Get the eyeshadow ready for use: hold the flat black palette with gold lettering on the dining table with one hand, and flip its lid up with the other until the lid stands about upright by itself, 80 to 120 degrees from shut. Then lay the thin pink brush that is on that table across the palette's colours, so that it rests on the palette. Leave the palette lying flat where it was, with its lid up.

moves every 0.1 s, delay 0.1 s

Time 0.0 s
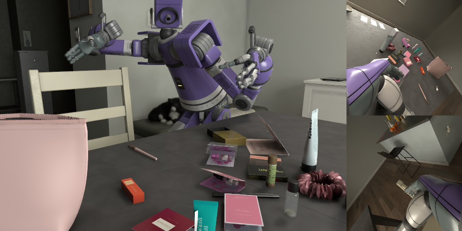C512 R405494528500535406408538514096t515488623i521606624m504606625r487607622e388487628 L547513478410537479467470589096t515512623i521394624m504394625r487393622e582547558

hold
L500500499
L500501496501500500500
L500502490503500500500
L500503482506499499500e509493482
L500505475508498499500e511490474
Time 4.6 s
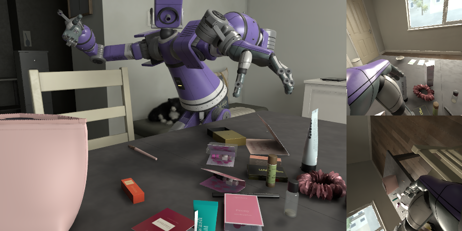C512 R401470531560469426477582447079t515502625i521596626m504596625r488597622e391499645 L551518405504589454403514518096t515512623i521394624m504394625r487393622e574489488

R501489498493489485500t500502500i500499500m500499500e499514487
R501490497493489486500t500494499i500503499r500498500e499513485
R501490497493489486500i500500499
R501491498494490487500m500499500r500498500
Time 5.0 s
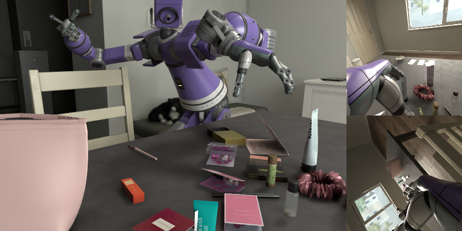C512 R401465531562452438500579439079t515501625i521595626m504595625r488596622e391503641 L551518405504588454403514518096t515512623i521394624m504394625r487393622e574489488

R500493498495493490500t500503500i500501500
R500496499497496494500t500500499i500499500
R501498499498498497500t500499500
Rt500498500
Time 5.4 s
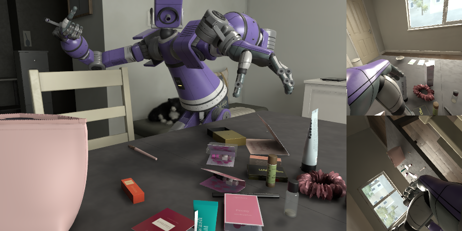C512 R401462530560440448516574434078t515501624i521594625m504594625r488594622e391508635 L551518405504589454403514518096t515512623i521394624m504394625r487393622e574489488

R500500500
hold
R500501500 L500501500
R500506499e501512495 L500506500e500506500
R499515499e501527490 L500514500500500499500e499515499
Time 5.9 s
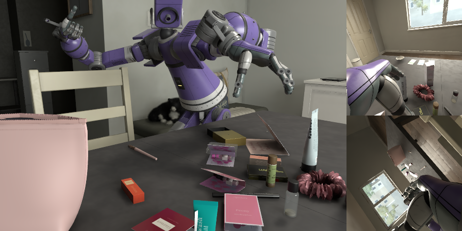C512 R401463530560440448516573434079t515499624i521593625m504594625r488594622e391510634 L551519405504588454403514518096t515512623i521394624m504394625r487393622e574490488

R499523499e501538488 L500522500e499524499
R499525499e501540489 L500525499e499528499
R500525500e501538489 L500525500e499531499
R501519501e500533490 L500519500e498535499
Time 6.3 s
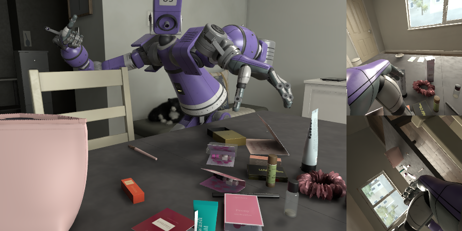C512 R401472530560440447516574434079t515499624i521593625m504594625r488594622e391522631 L551528405505588454403515518096t515512623i521394624m504394625r487393622e574498487

R502512501e500525490 L500513501e498532499
Re501512493 L500503500500500501500e498518499
R501499501
hold
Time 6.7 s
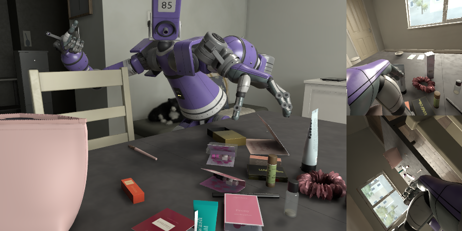C512 R401476530560440448516574434079t515499624i521593625m504594625r488594622e392532627 L551532405504589454403514518096t515512623i521394624m504394625r487393622e573509487

hold
hold
L499505495503500500500
L500510489506500501500r500502500
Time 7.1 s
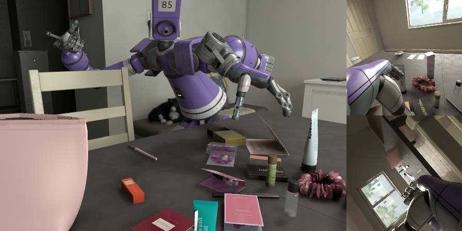C512 R401476530560440448516574434079t515499624i521593625m504594625r488594622e392532627 L551532405504589454403514518096t515512623i521394624m504394625r487393622e573509487

L502515482511500502500t500495502i500503501m500502500
L502519478514499502500t500498501i500502501r500502500
L501521474515499503500t500493502i500504501m500503500r500501500
L498523474516500503500t500499500i500501500r500501500
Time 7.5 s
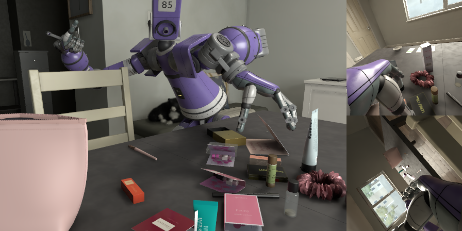C512 R401476530560440448516573434079t515499624i521593625m504594625r488594622e392532627 L552541397503596472402508519096t515508624i521398625m504396625r488396622e560487481

L498526477514500503500t500501500r500501500
L498528481511500502500
L499529488506500502500
L500528494503501501500
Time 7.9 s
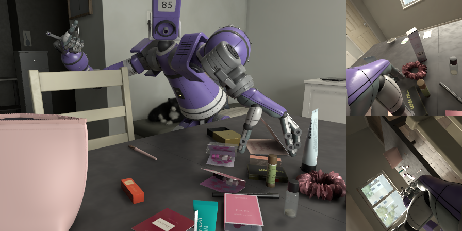C512 R401476530560440448516574434079t515499624i521593625m504594625r488594622e392532627 L551552389500599488402502519095t515509624i521402626m504397625r488396622e540492474

L501523498
L501514499500500500500
L500507500
hold
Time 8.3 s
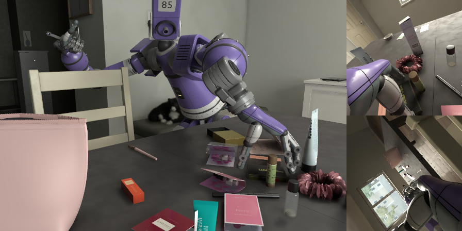C512 R401476530560440448516574434079t515499624i521593625m504594625r488594622e392532627 L551559389499599489402501519095t515509624i521402626m504397625r488396622e538496473

L500501500
hold
hold
hold
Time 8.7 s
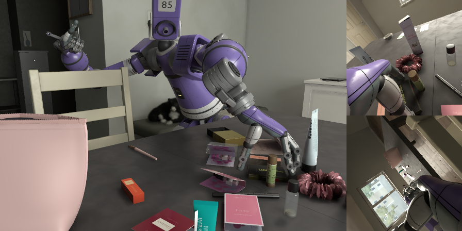C512 R401476530560440448516574434079t515499624i521593625m504594625r488594622e392532627 L551559389499599489402501519095t515509624i521402626m504397625r488396622e538497473

L500502500
L500504500
L500505500
L500505500
L500506500
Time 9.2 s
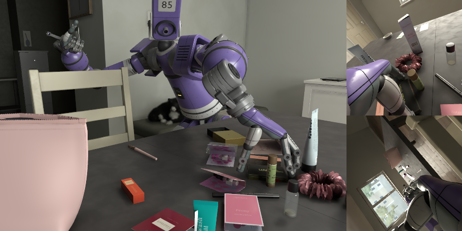C512 R401476530560440448516574434079t515499624i521593625m504594625r488594622e392532627 L551560389499599489402501519095t515509624i521402626m504397625r488396622e538497473

L499506500
L499506500
L500500500
Li500495499
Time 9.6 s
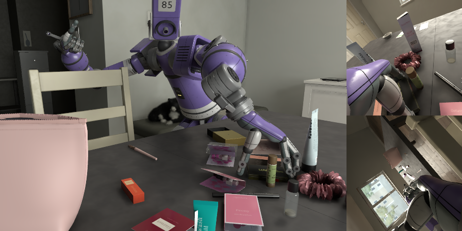C512 R401476531560440448516573434079t515499624i521593625m504594625r488594622e392532627 L551562389500599489402502519096t515509624i521401626m504396625r488396622e537498473

hold
Li500497499
hold
hold
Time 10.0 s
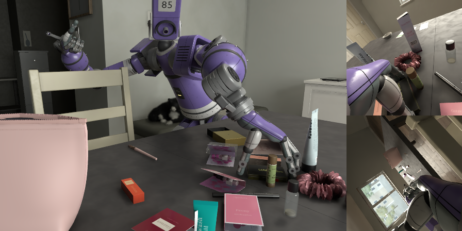C512 R401476530560440448516574434079t515499624i521593625m504594625r488594622e392532627 L551562389499599489402501519096t515509624i521397625m504397625r488396622e537498473

Lt500496500i500503500m500503500r500503500
Lt500490500i500509500m500509500r500508500
Lt500487500i500512500m500512500r500512500
Lt500495500i500504500m500502500r500506500
Lt500495501i500502501m500501501r500506500
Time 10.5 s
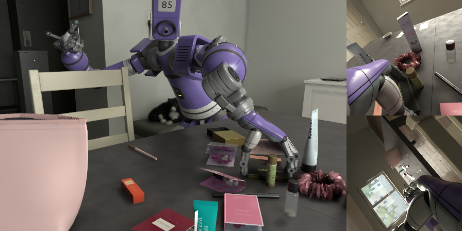C512 R401476530560440448516573434079t515499624i521593625m504594625r488594622e392532627 L552562389499599489402501519080t515501624i521407625m504405625r488406622e537498473

Lt500489501i500504501m500501500r500501500
Lt500487501i500507501m500503500
L500501500r500501500
Li500507500m500503500r500502500
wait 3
